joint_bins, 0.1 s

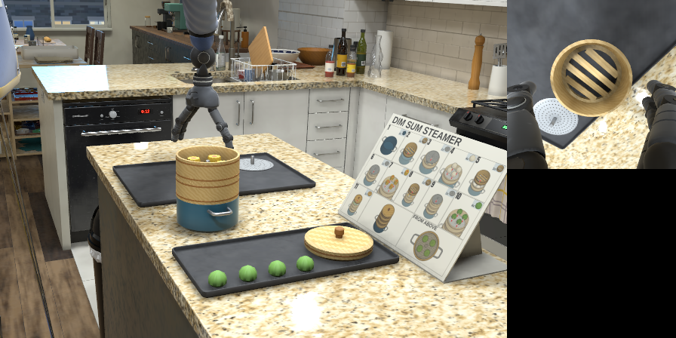R joints 93 2 -113 91 -68 3 40, 697 165 100, 0 -1 -100, -76 65 -1, 152, tips 0 -100 172, 15 98 173, -15 98 173. Torso joints 915. Base. Camera 502 -1705 583, 18 94 -29, 98 -18 3

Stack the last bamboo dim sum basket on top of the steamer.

128 128 128 128 128 128 128 255 128 128 128 128 128 128 128 128 128 128 128 128 128
